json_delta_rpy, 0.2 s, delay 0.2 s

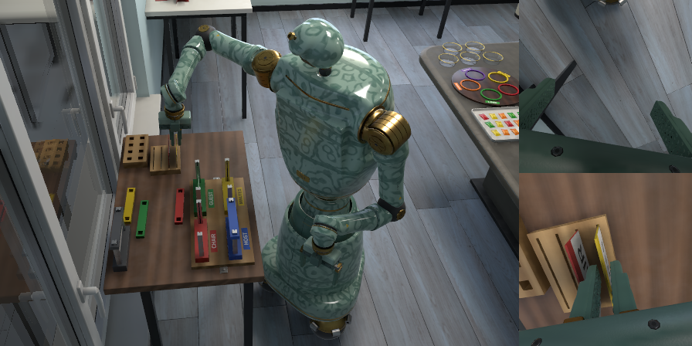R 366 -436 856, 4 -3 -100, -81 59 -5, 13. L 317 233 685, 0 0 -100, -18 98 0, 110. Base. Camera 1183 825 2029, -52 -53 -67, -72 69 2

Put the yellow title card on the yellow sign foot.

{"right": {"grip": 0.00}}
